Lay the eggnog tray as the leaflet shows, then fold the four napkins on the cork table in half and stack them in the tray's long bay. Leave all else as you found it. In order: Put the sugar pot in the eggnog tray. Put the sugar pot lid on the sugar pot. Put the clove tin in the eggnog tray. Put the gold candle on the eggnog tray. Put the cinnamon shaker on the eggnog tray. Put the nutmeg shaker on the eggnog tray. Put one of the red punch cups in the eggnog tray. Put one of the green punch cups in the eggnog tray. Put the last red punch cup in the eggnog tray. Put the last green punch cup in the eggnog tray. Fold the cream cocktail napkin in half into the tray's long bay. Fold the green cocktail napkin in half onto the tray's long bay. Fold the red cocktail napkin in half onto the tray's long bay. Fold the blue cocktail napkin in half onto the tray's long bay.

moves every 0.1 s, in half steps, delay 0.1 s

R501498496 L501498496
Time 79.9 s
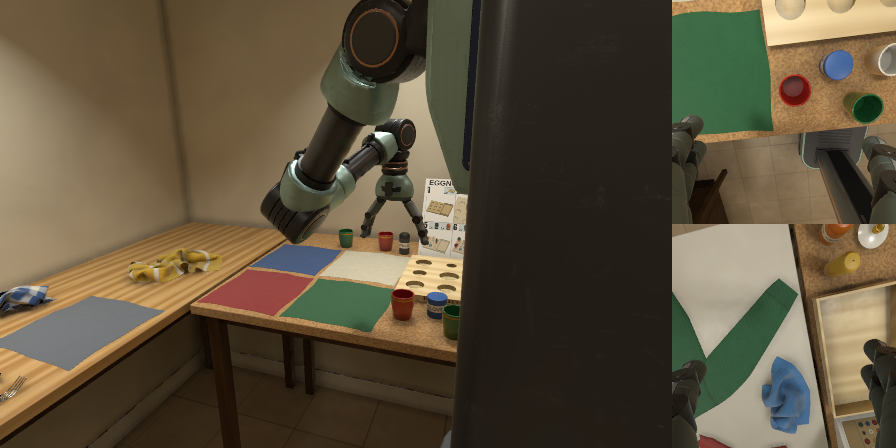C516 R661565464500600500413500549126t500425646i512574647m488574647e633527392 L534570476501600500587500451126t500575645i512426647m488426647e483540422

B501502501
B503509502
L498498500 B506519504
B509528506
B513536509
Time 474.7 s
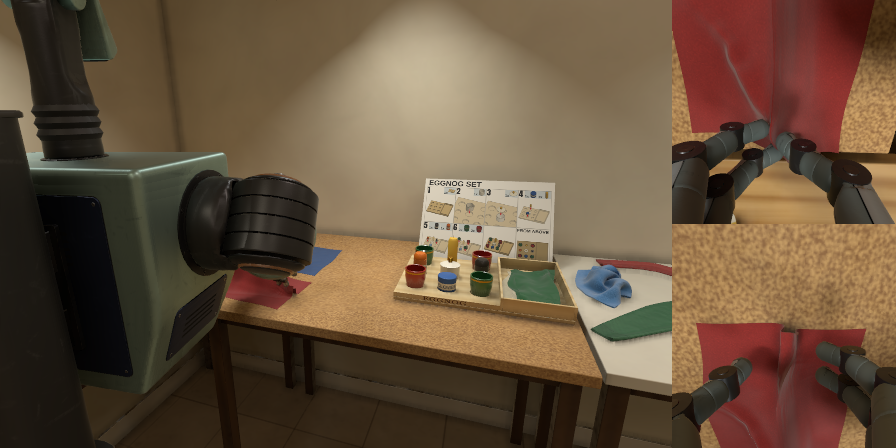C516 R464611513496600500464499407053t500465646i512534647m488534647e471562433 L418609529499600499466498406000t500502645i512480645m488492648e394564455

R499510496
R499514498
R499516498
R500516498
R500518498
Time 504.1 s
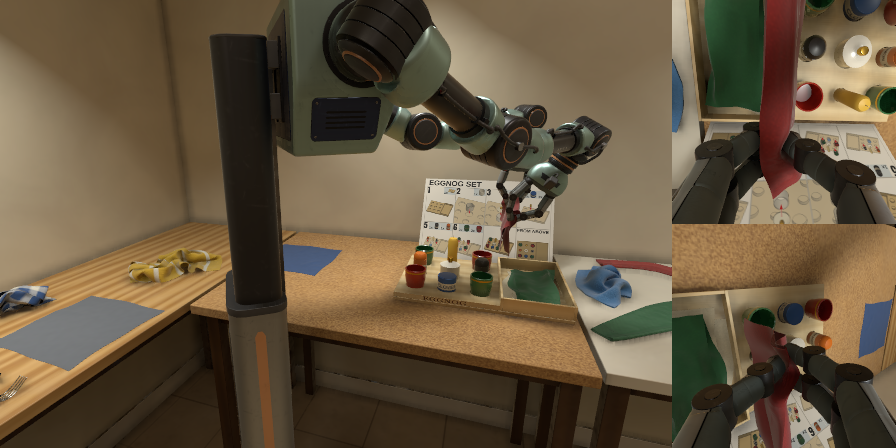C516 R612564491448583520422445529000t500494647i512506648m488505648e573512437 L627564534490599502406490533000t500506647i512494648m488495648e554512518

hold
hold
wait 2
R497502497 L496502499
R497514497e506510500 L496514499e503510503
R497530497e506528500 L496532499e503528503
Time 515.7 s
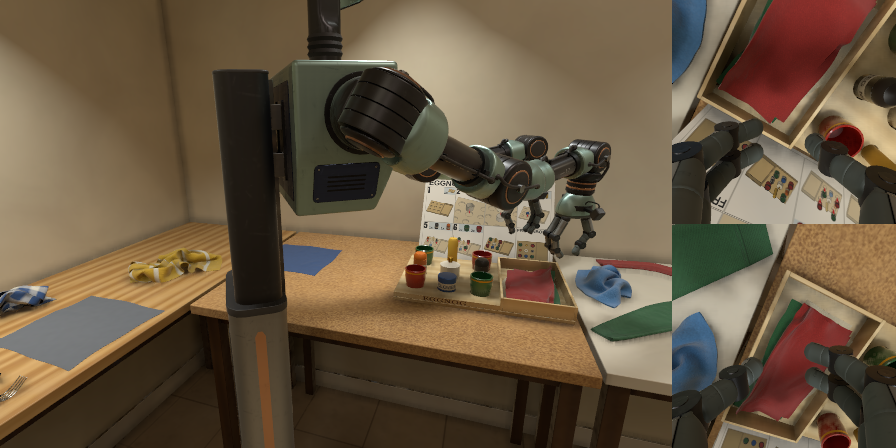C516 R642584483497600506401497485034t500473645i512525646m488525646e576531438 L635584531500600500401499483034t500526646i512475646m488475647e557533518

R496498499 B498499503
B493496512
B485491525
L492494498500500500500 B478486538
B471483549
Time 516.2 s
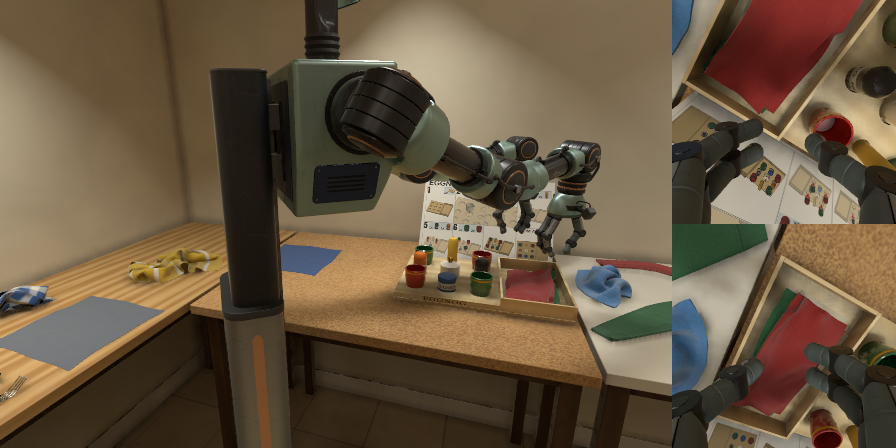C516 R638585488496600505402497480034t500473645i512525646m488525646e574531439 L628585536499600499402499478034t500526646i512475646m488475647e551533518

B465479559
L493496496 B462476566
B459473573
B458472575
B458472575
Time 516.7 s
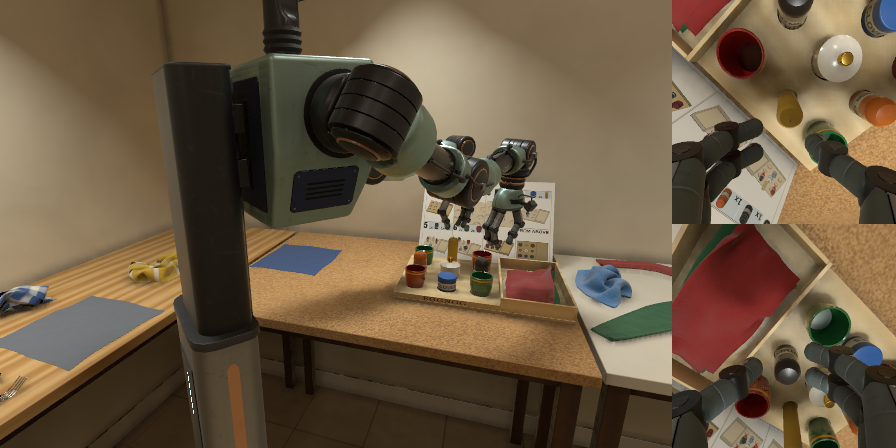C516 R607584505495600504410497457034t500473645i512525646m488525646e559531442 L586584549499600499411499455034t500526646i512475646m488475647e519533514

B459473573
B460474570
B464477563
B469481554
B476486542
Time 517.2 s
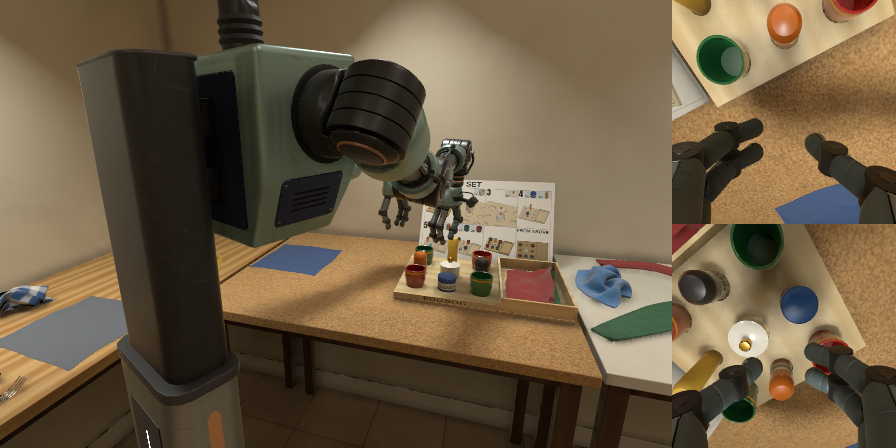C516 R572584515494600503424498435034t500473645i512525646m488525646e542531442 L541584552500600499425499434034t500526646i512475646m488475647e485533500

B483490530
B490494517
B498499508
B504505512
B509512527
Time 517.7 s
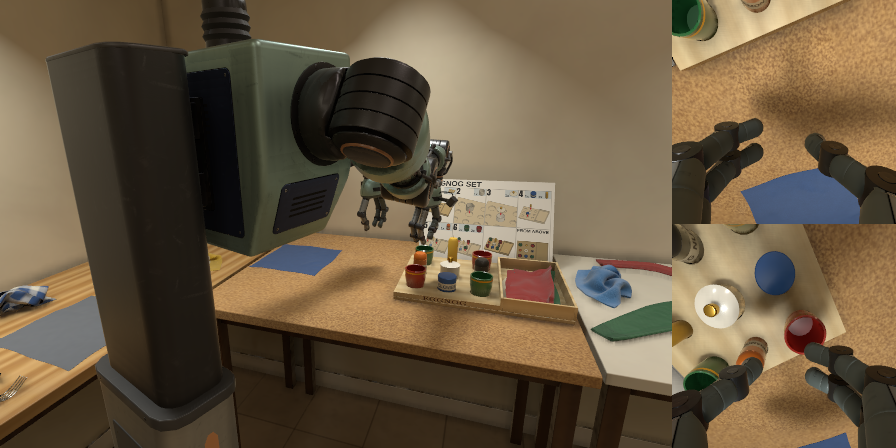C516 R562584517494600503430498429034t500473645i512525646m488525646e536530441 L527584551500600499431499428034t500526646i512475646m488475647e472532493

B512518543
B515524555
B517528563
B519530569
B519529569
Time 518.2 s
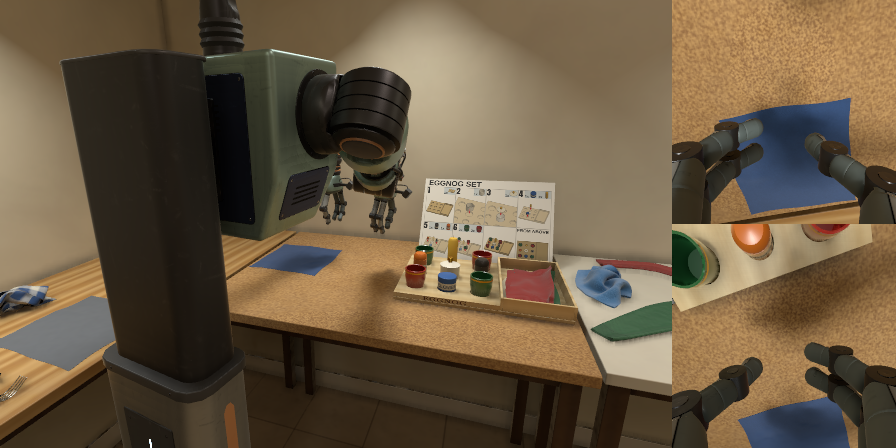C516 R531584548493600501444497417034t500473645i512525646m488525646e522531465 L490584575500600499446499416034t500526646i512475646m488475647e451533506

B518528568
B516525560
B513520547
B509514534
B505508519
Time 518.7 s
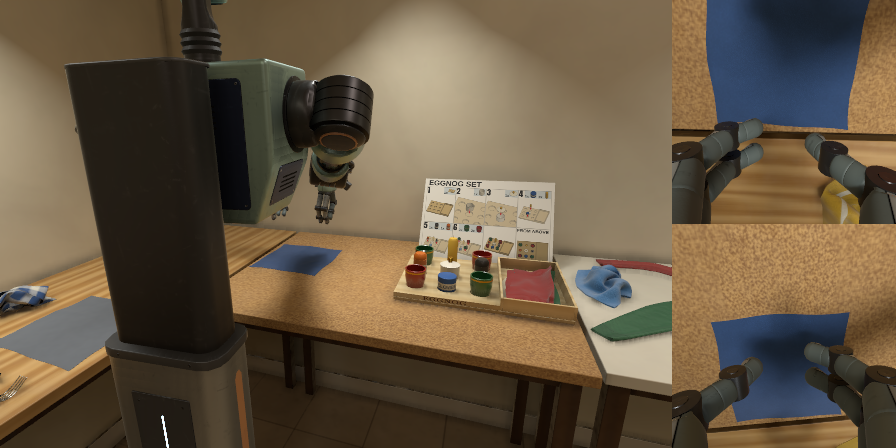C516 R488584575494600499464497407034t500473645i512525646m488525646e497531493 L443585593501600499466499406034t500526646i512475646m488475647e418533517

hold
hold
hold
hold
hold
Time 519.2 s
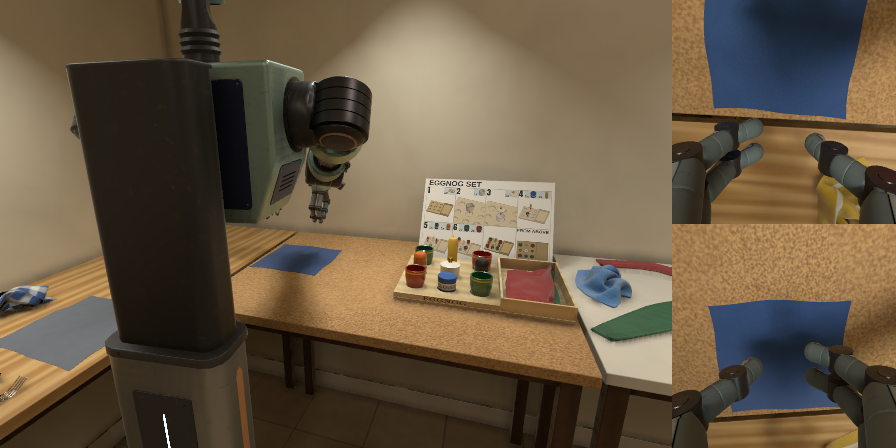C516 R485584576493600500466497406034t500473645i512525646m488525646e493531497 L440584593500600499467499405034t500526646i512475646m488475647e414533518

hold
hold
hold
hold
hold
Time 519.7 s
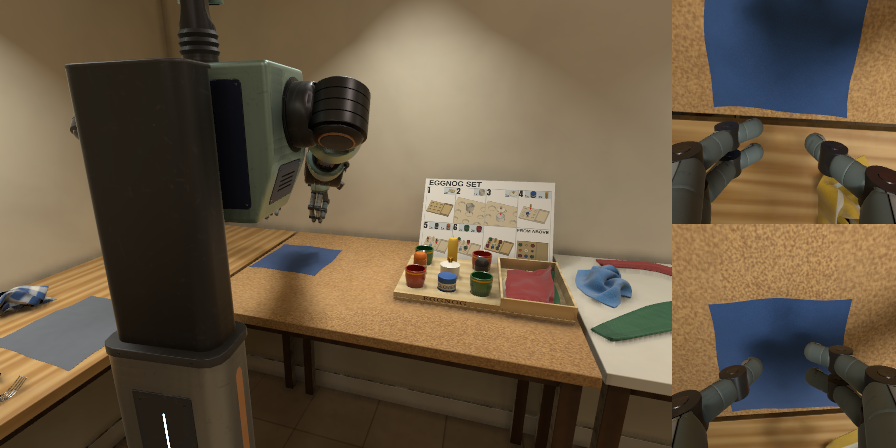C516 R485584577493600500466497406034t500473645i512525646m488525646e493531497 L439584593500600499468499405034t500526646i512475646m488475647e413533518

R499500496 L499500496
R499510496e503506503 L499510496e499506504
R501526496e503522503 L499526496e499522504
R501540496e503534503 L499540496e499532504
R501548496e503534503 L500548498e499534504
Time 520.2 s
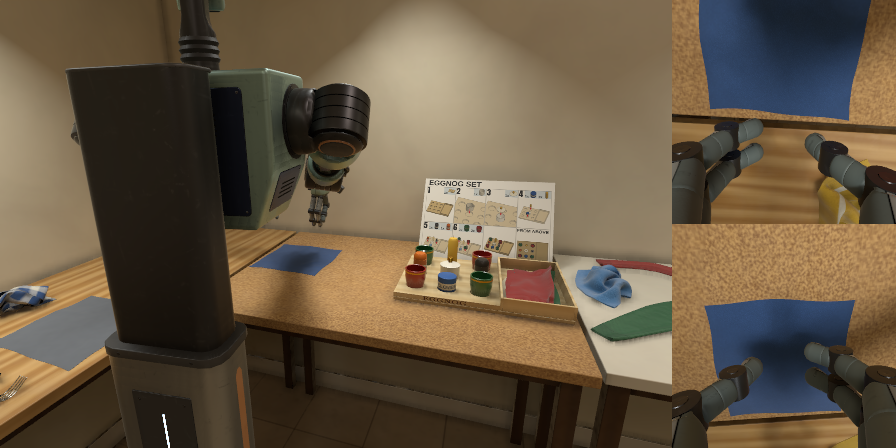C516 R485589577493600500466497406034t500473645i512525646m488525646e493534497 L439589593500600499468499405034t500526646i512475646m488475647e413536518

R501546496e503534503 L500546498e499532504
R501542496e503534503 L499540496e499534504
R501536496e503534503 L499534496e499534504
R501538496e503534503 L499538496e499534504
R501538494e503536503 L499538496e499534504
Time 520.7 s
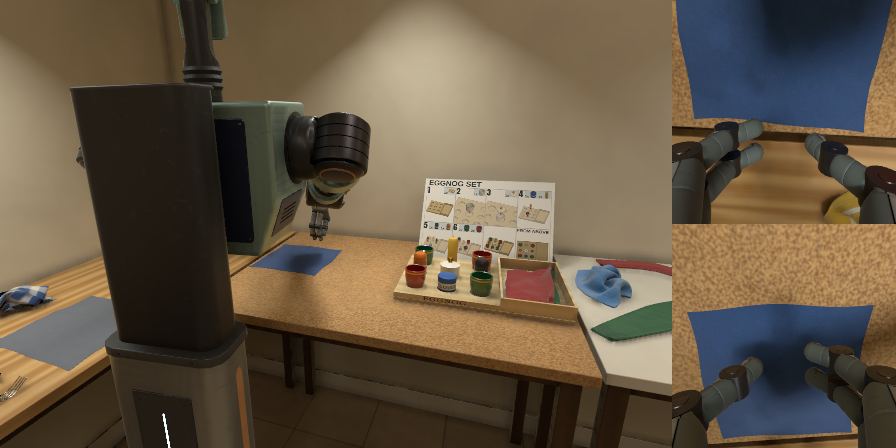C516 R485601577493600500466497406034t500473645i512525646m488525646e493545497 L439601593500600499468499405034t500526646i512475646m488475647e413547518

R501538496e503534503 L499538496e499532504
R499538496e503532503 L501538496e499532504
R499538496e503534503 L501538496e501532504
R499534496e501534502 L499534498e501532504
R501528496e501534504 L499528496e499532504
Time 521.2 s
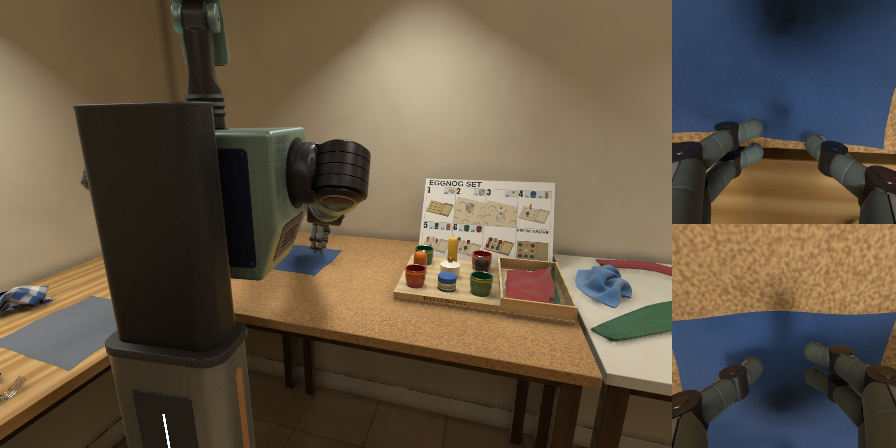C516 R485613577493600500466497406034t500473645i512525646m488525646e493556497 L439613593500600499468499405034t500526646i512475646m488475647e413558518

R501516496e503524505 L499516496e501524504
hold
hold
hold
hold
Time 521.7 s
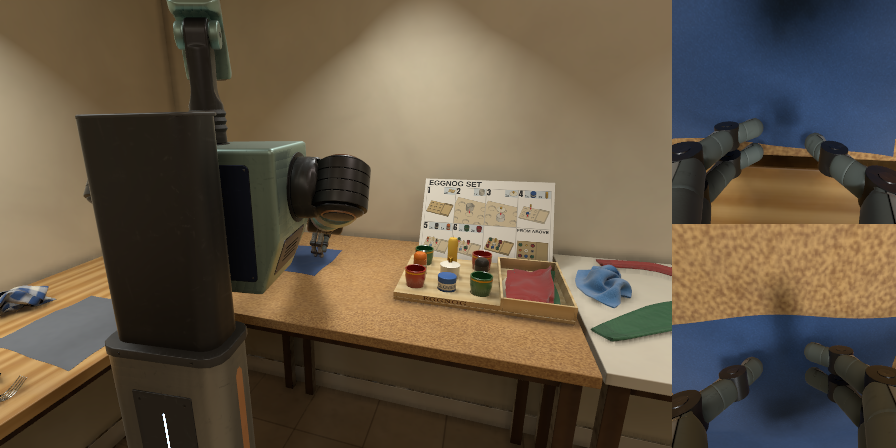C516 R485616577493600500466497406034t500473645i512525646m488525646e493562497 L439616593500600499468499405034t500526646i512475646m488475647e413564518

hold
R501502496t500492500i500509500m500508500 L501500496t500507500i500493500m500492500
R503502495500500498500t500489500i500511500m500511500 L503502497t500511500i500489500m500489500
R504506493 L503506497502502500500
R503508495500500498500t500495500 L503508497
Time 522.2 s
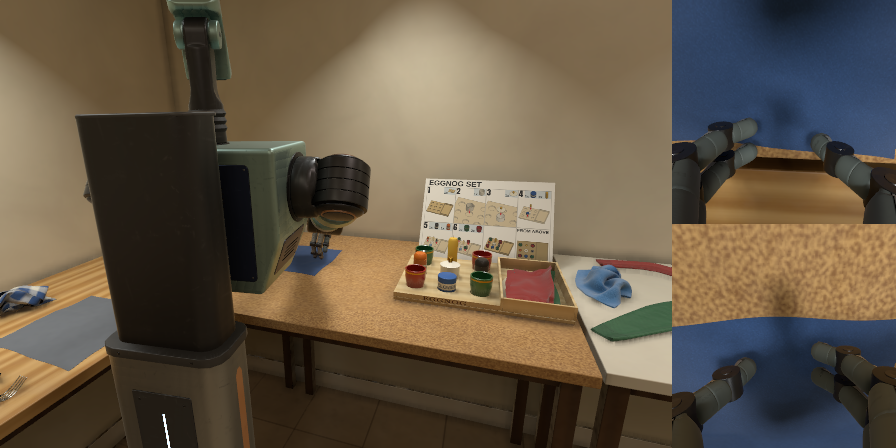C516 R485616577494600500466498406049t500466645i512532646m488532646e493562497 L439617593500600499467499405048t500533646i512468647m488468647e413564518

R505510495499502498500 L503508495502502499500
R506508493499502496500 L505508495502502499500
R506508493 L505508495
R504508493500500498500 L503508495502502500500
R503506495500500498500 L503506497
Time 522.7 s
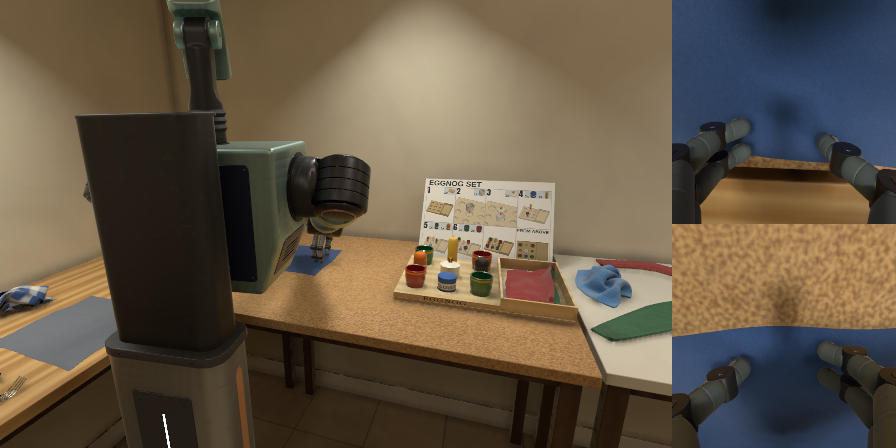C516 R486619576497600499465498406055t500463645i512536646m488536646e493563497 L441619593500600501466501406055t500537646i512464646m488465647e414566517

R501504496500500498500 L503504497
R501502496
L499500496
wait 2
R501500496 L499500496
R501502496 L499504496
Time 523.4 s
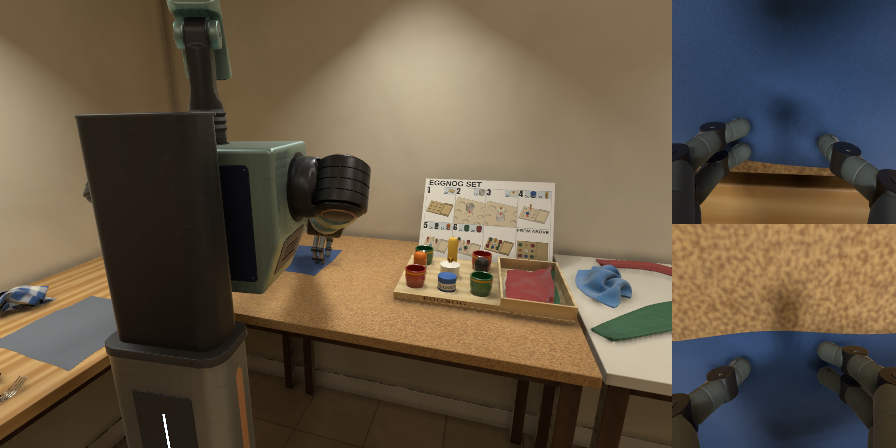C516 R487621576498600499465498406055t500463645i512536646m488536646e493564496 L441620593500600501465501406055t500537646i512464646m488464647e414566517

R501502496 L499504496
R501502496 L500502498
R501502496 L500502498
hold
R501502496498500500500 L499504496m500499500
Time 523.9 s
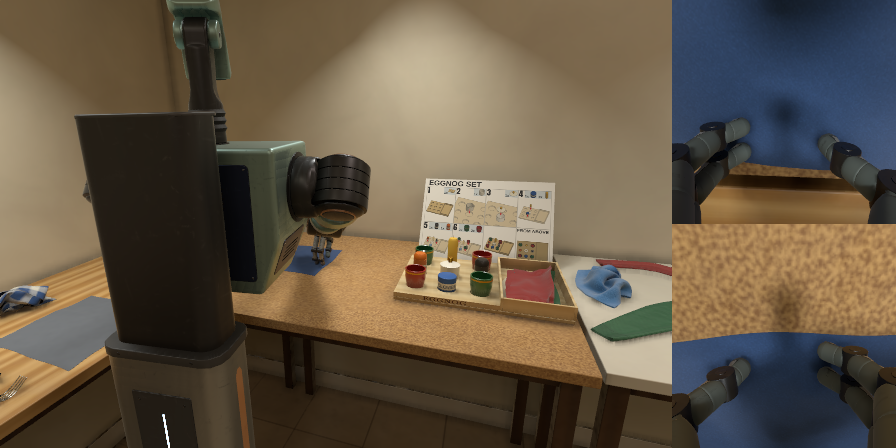C516 R487621576498600500465499406055t500463645i512536646m488536646e493564496 L441621593500600501465501406056t500537646i512464646m488465647e414566517

hold
hold
hold
Rt500508500i500492500m500492500 Lt500492500i500508500m500508500
Rt500512500i500488500m500488500 Lt500488500i500512500m500512500
Li500512500
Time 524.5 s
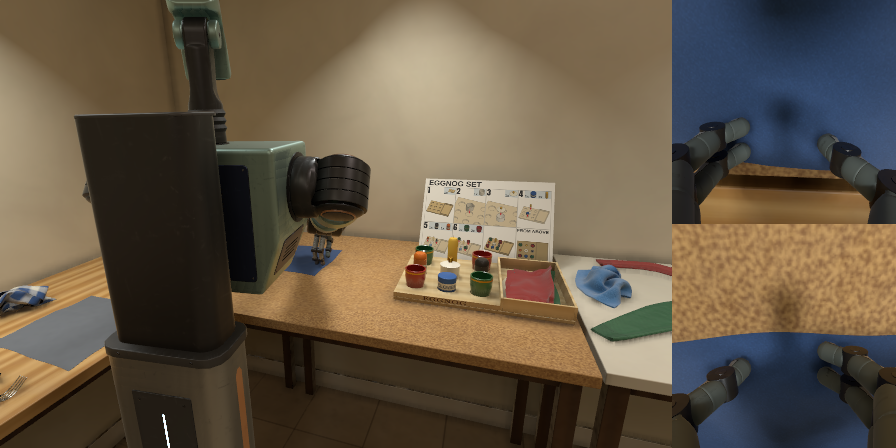C516 R487621576498600499465499406054t500464645i512535646m488535646e493563497 L441621593500600501465501406055t500537645i512465646m488464646e414566517

R500504494t500512500i500488500m500488500 L500504498t500488500i500512500m500512500
Rt500506500i500497500m500497500 L500504500502502499500t500487500i500510500m500511500
Rt500509498i500494499m500494499 Lt500491498i500505499m500505499
Rt500518494i500488496m500488496 Lt500482494i500511496m500511496
Rt500523491i500484495m500484495 Lt500476490i500517494m500516494
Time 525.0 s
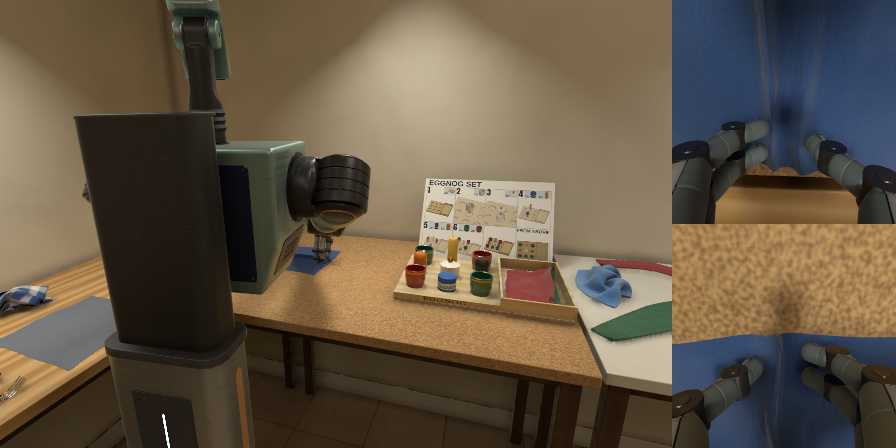C516 R487621576498600500465499406030t500474646i512522646m488522646e493563497 L441621593501600501464502407027t500525646i512480647m488480647e414566517

Rt500519492i500486495m500486495 Lt500480492i500514495
Rt500511496i500489497m500491497 Lt500490497i500509498m500509498
Rt500502501i500495500m500496500 Lt500498501i500504500m500504500
Rt500498503i500499502m500500502 Lt500501502i500501501m500500501
Rt500496504i500501502m500502503 Lt500503502i500500501m500499501
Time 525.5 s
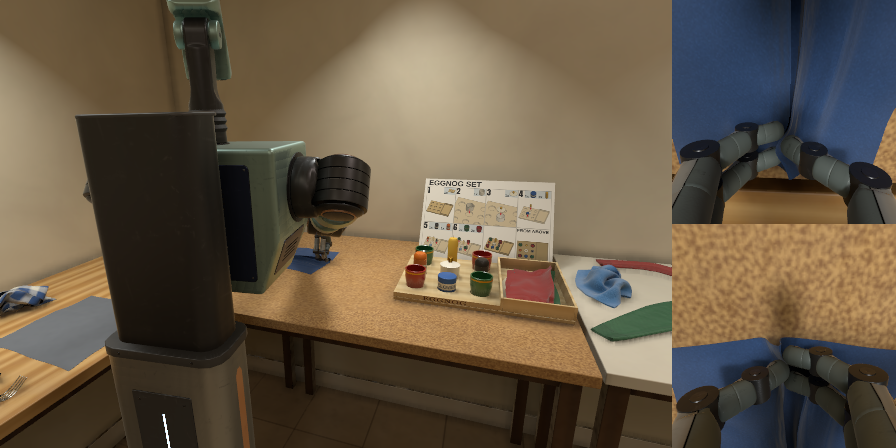C516 R487622576498600499465498406000t500495639i512507642m488507642e493564496 L441622593501600502464502407000t500506640i512492643m488492643e414567516

Rt500495503 Lt500504503i500499502m500498502
Rt500495503i500502502m500502502 Lt500504503i500498502
Ri500503502m500502501 Lt500504503m500497502
R501500496t500497502m500503501
Rm500502501
Rt500497502i500504502m500502501
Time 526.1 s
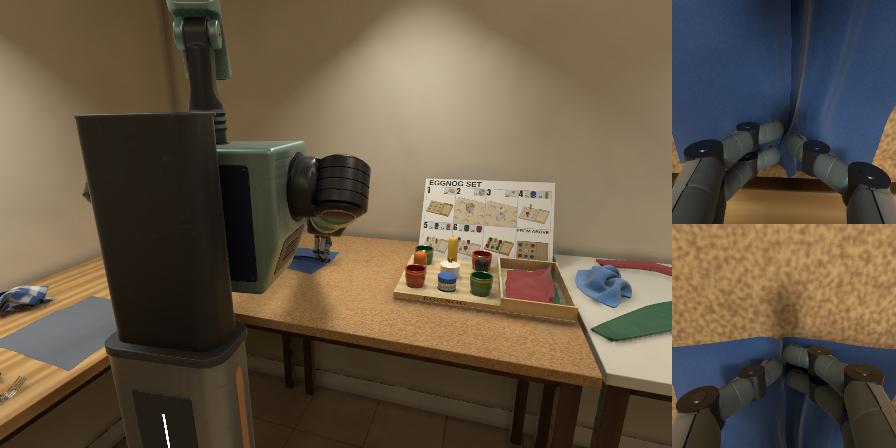C516 R487622576498600499465498406001t500490643i512508645m488509645e493563497 L441622593501600502464502407003t500510644i512491645m488490645e414567516

Lt500503501i500498501
hold
Lm500498501
hold
R501500496 Lt500500501i500500501m500500501
R501498496 L499500496t500497499i500502499m500503499
R501496496t500497501m500501501 Lt500495498i500504499m500504499
R499494496 L499498496t500495498m500505499
R499492496t500498501 Li500504499
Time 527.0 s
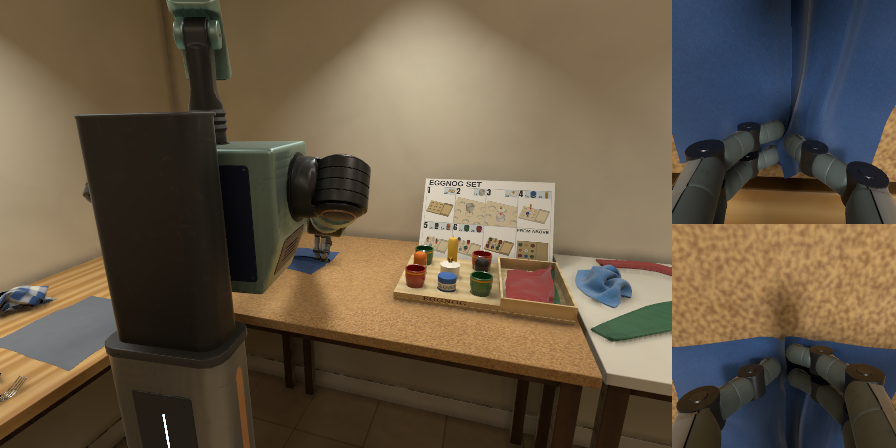C516 R487621576498600499465498406006t500488644i512510646m488511646e493563497 L441622593501600502464502407000t500508643i512492645m488491645e414567516

R499490498 Lt500497499
R500488498t500496501i500505500m500505500 Lt500497499m500504499
R501488496t500495500i500506500m500506500 Li500503499
L500498498t500497499
hold
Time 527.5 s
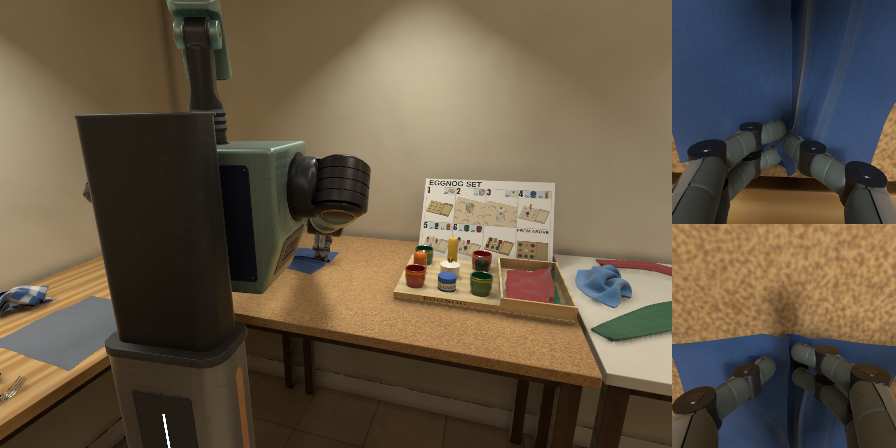C516 R487619576498600499465498406015t500483645i512515646m488515646e493563497 L441622593501600502464502407000t500507643i512493645m488492645e414568516

Rt500499500m500501500
Lt500496499i500504499
hold
Rt500498500i500504500m500503500
Lm500504499
Rt500498500i500504500m500504500
Ri500504500m500504500
Ri500505500m500504500 Lt500495498i500504498
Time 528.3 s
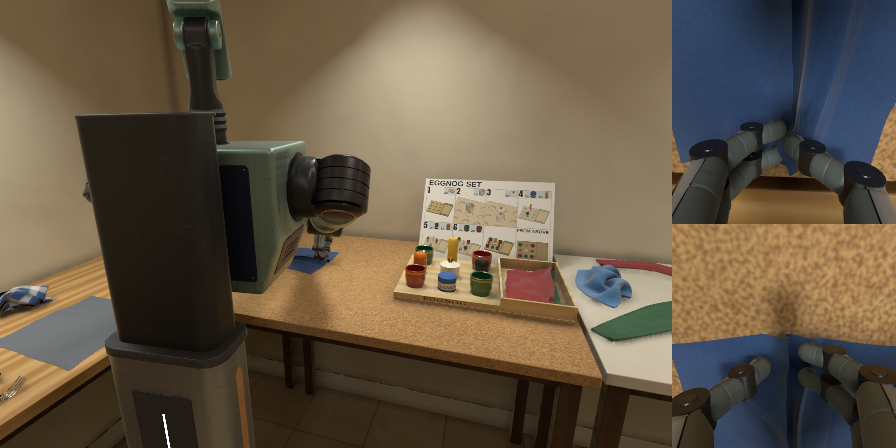C516 R487619576498600499465498406023t500480645i512520646m488520647e493563496 L441621593501600502464502407000t500508644i512494646m488493646e414567516

Rm500504500 Lm500504498
Ri500505500m500504500
Ri500505500m500505500
Ri500505500m500505500
Ri500505500m500505500
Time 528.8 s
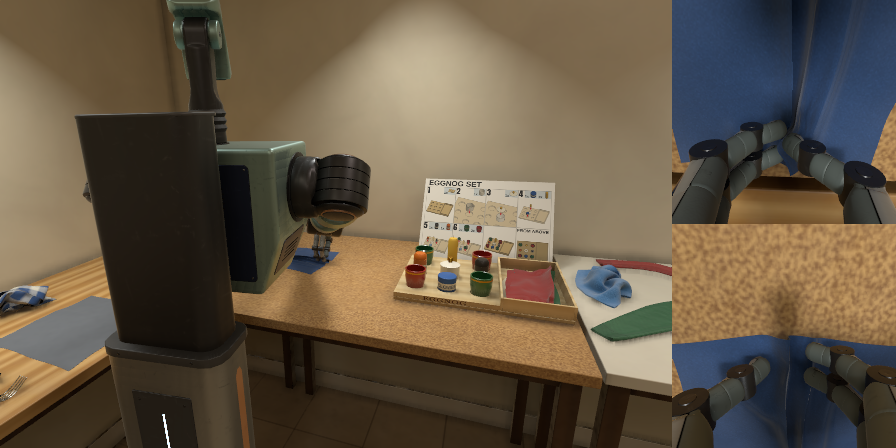C516 R487619576498600499465498406029t500480645i512526646m488525646e493563497 L441621593501600502464502407000t500507644i512494645m488493645e414567516

Ri500505500m500505500
Ri500505500m500505500
Ri500504500m500505500
Rm500504500
R499502496
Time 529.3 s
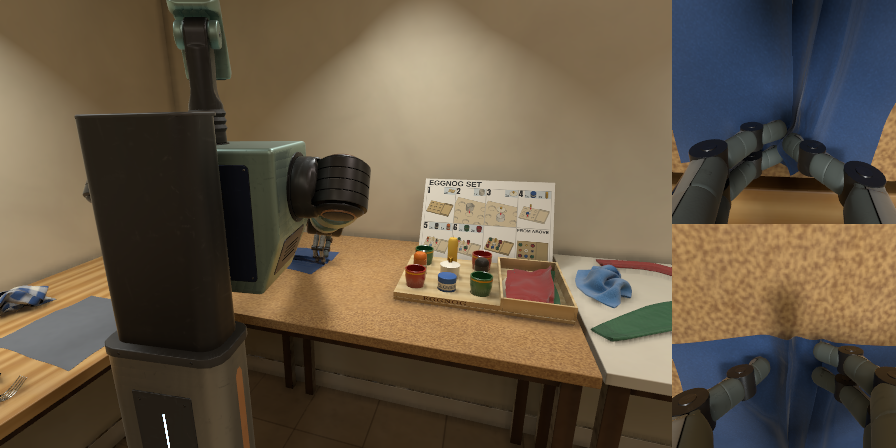C516 R487619576498600499465498406036t500480645i512533646m488532646e493563497 L441621593501600502464502407000t500507644i512494645m488493645e414567516

R500504494
R498506493
R498506493
R500506494
R500506494
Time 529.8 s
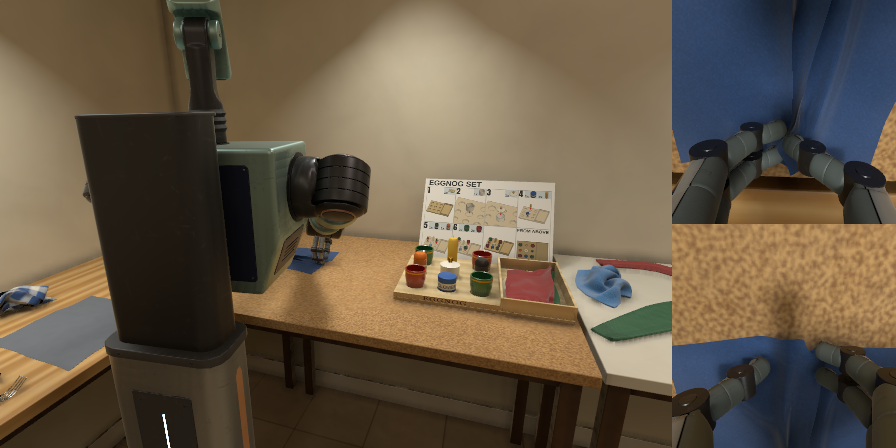C516 R486621575498600499465498406037t500480645i512534646m488534646e492565496 L441621593501600502464502407000t500507644i512494645m488493645e414567516

hold
R499504496
R499506496500500500500
hold
hold
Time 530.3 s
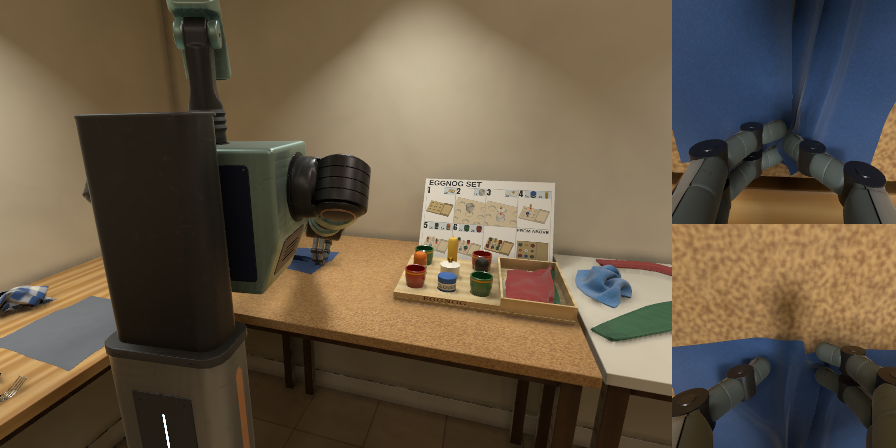C516 R486621575498600500465499406037t500480645i512534646m488534646e492565495 L441621593501600502464502407000t500507644i512494645m488493645e414567516

hold
Ri500491501m500490501
Ri500493502m500493502
Ri500492502m500492502
Ri500491500m500491500
Ri500489500m500489500
Ri500489499m500489499
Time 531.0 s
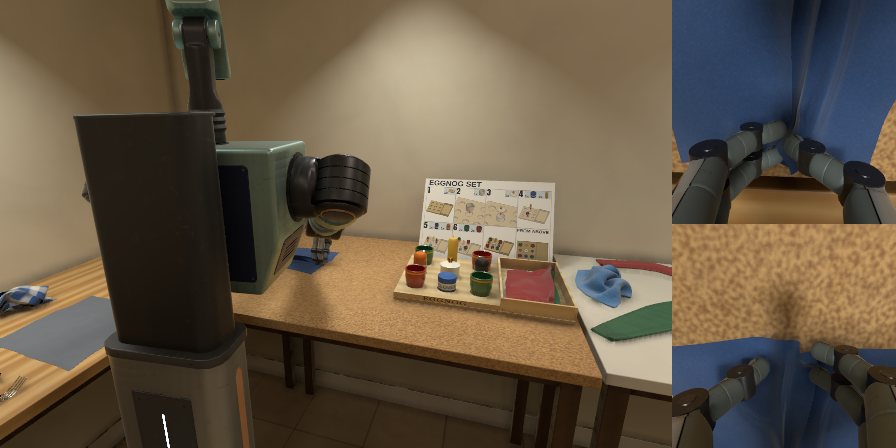C516 R486621574498600498465498406033t500479645i512530648m488528648e492565496 L441621593501600502464502407000t500507644i512494645m488493645e414567516

Ri500489499m500489499
Ri500488498m500488498
Rm500489498
Ri500488499
hold
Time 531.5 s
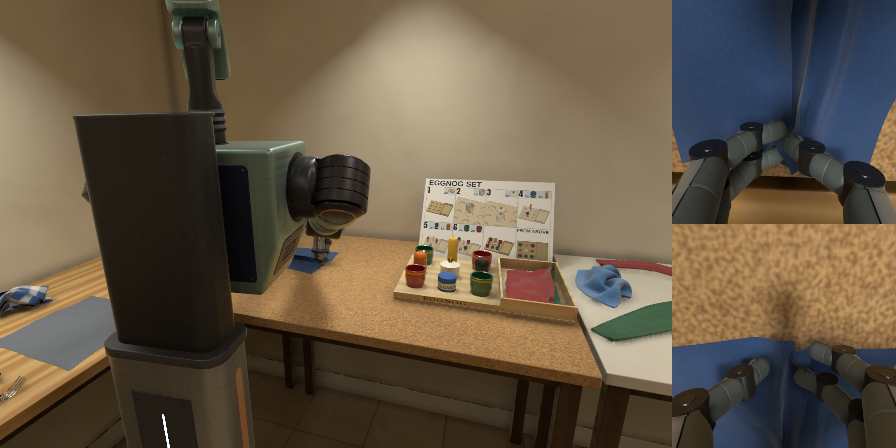C516 R486621574498600498465497406025t500479645i512529648m488515647e492565496 L441621593501600502464502407000t500507644i512494645m488493645e414567517

Rm500499500
Rt500496500i500494497m500510500
R502506500t500493500i500497497m500514500
R503502503t500493500
R501498502i500497498
R502494500t500495501i500499499m500505500
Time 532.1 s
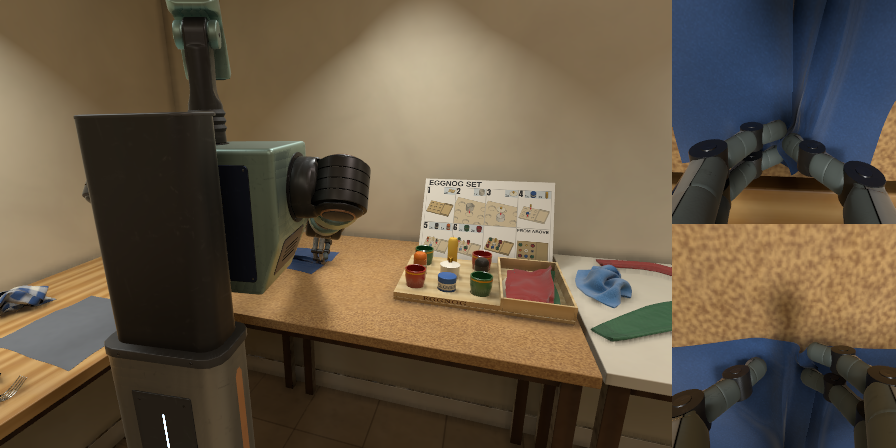C516 R486621575498600498465498406032t500476645i512526646m488523646e492565496 L441621593501600502464502407000t500507644i512494645m488494645e414567517

Ri500501500 L499496496
R499494498t500499500m500501500 L499494496
Ri500501501 L500492498
R499496498501500502500 L500490498
R499496498 L499488496
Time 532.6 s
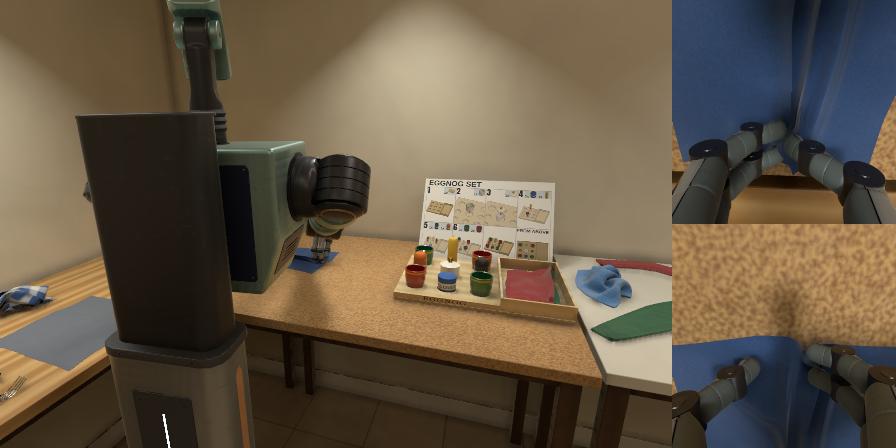C516 R486621575498600499465498406039t500471645i512527646m488528646e492565496 L441621593501600502464502407000t500507643i512494645m488494645e414567516

L499484496
R499496498 L500484498
R497496497501500502500 L500482498498500500500
L499484498
L499484498
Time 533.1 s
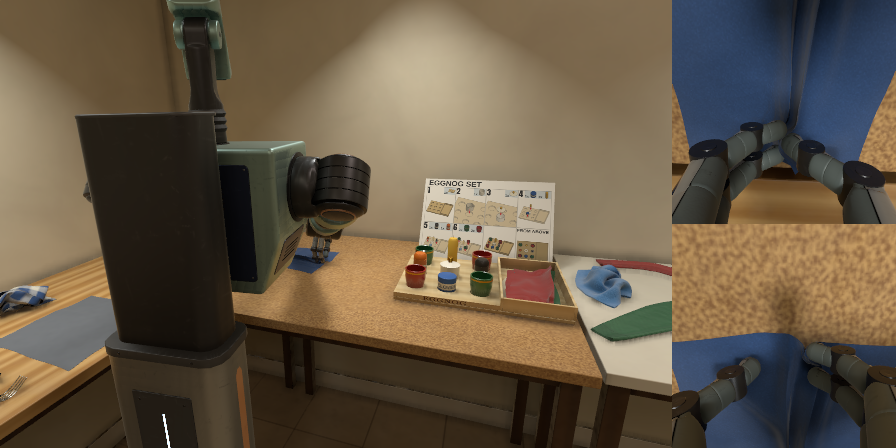C516 R486620575496600500465498406038t500472645i512527646m488527646e492565496 L441617593501600501464502407000t500507643i512494645m488494645e414566517

L499484498
L500482498500500502500
L500482498
L500482498
L499482498
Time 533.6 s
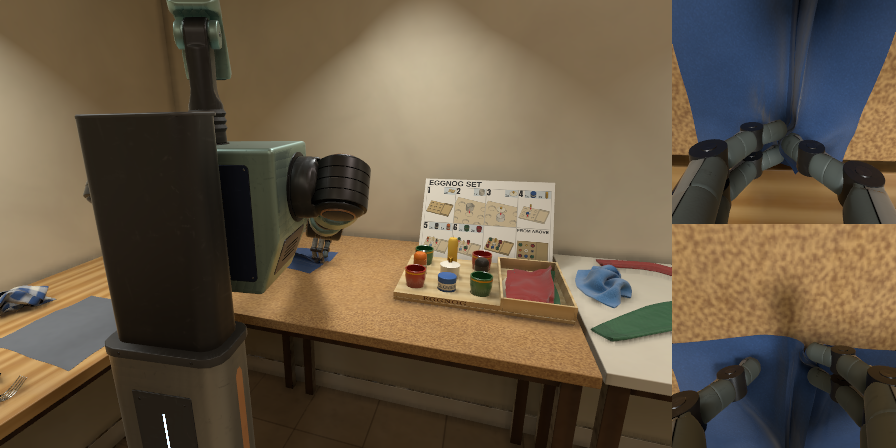C516 R486620575496600500465498406038t500472645i512527646m488527646e492565495 L441614593500600501464501407000t500507643i512494645m488494645e415564518

L499484498
L499490498
hold
hold
R498496500
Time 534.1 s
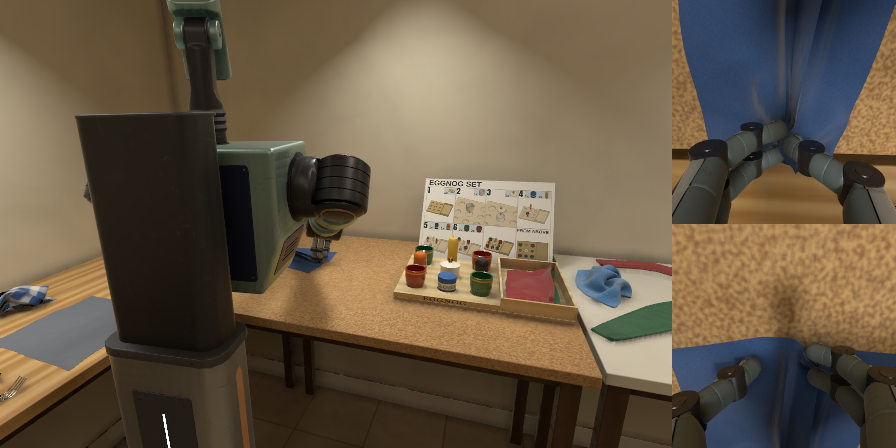C516 R486620575496600500465498406038t500472645i512527647m488527646e492565495 L441611594500600501464501407000t500507643i512494645m488494645e415563518

R496494501m500499500
R493492502
R491492502498500500500
R491492504
R493494502
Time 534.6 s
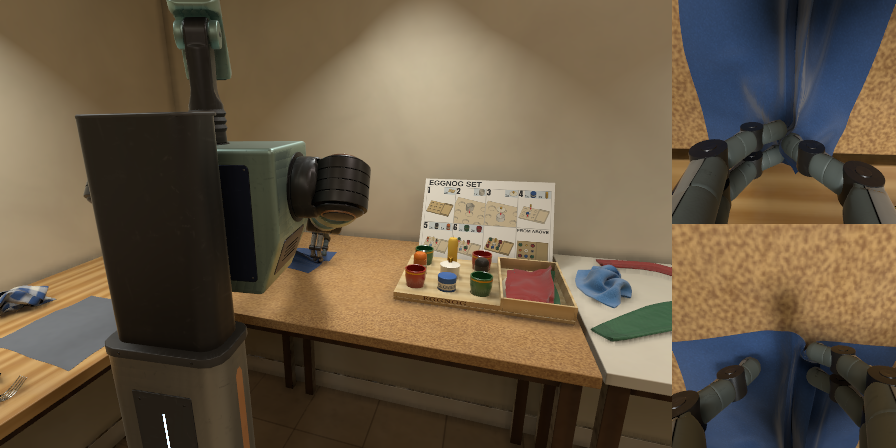C516 R484619577496600499465498407038t500472645i512527647m488527646e492562497 L441611594500600501464501407000t500507643i512494645m488494645e415563518

hold
R499496496
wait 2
Rt500501500i500511500m500511500
Ri500514501m500514501
Ri500514501m500514501
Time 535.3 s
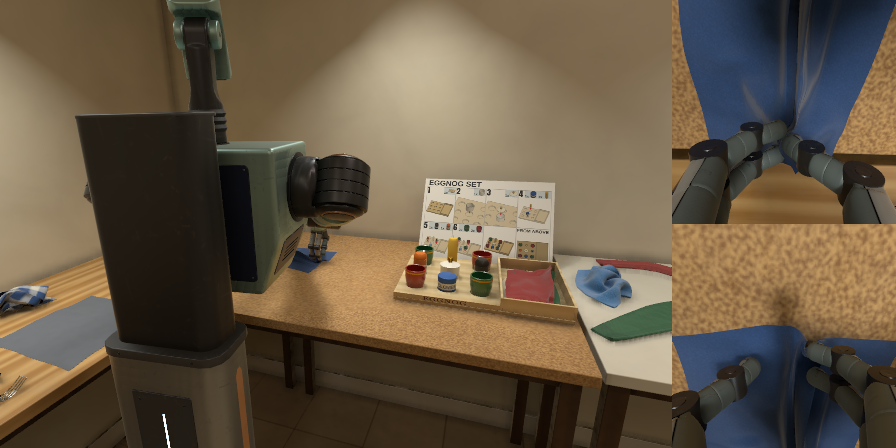C516 R483619578496600499465498407039t500472645i512528647m488528646e492559498 L441611594500600501464501407000t500507643i512494645m488494645e415563518

Ri500513500m500514500
Ri500509499
hold
hold
Ri500502500
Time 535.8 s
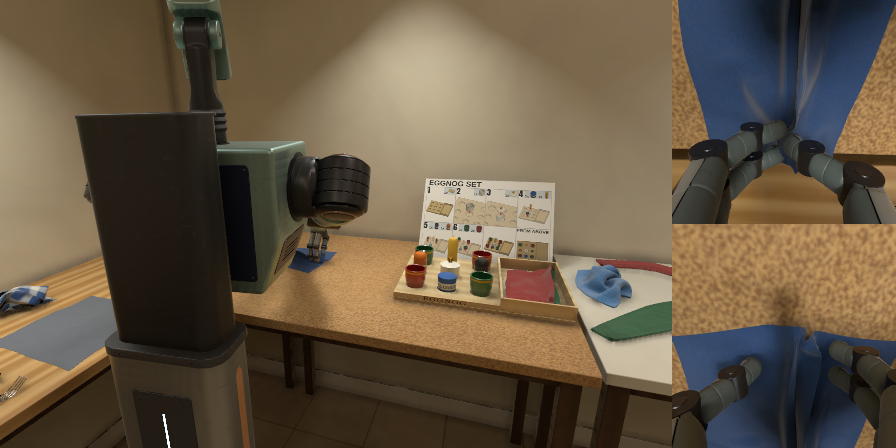C516 R483619578496600499465498407057t500472645i512546647m488546647e492559498 L441611594500600501464501407000t500507643i512494645m488494645e415563518

Ri500501500
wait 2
R501500496
R501504496
R501506496502500499500
R500508494
R500508494
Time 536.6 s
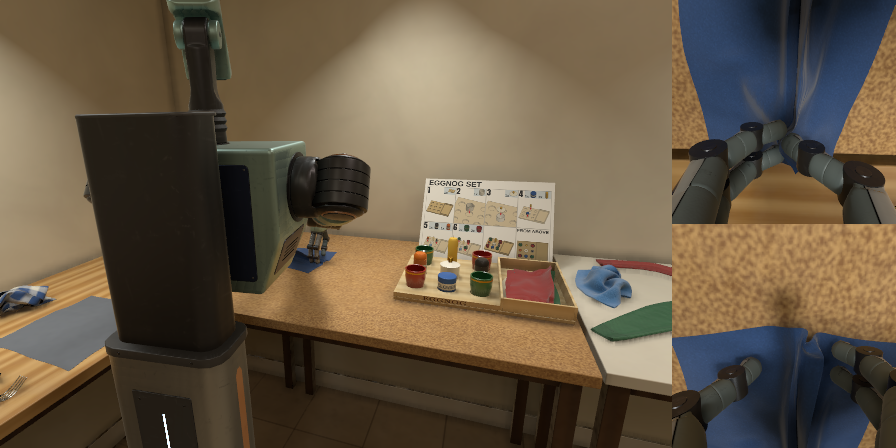C516 R484620578497600499464498407058t500473645i512547647m488547647e492559498 L441611594500600501464501407000t500507643i512494645m488494645e415563518

R499506496
R501504496
hold
R500502494
hold
hold
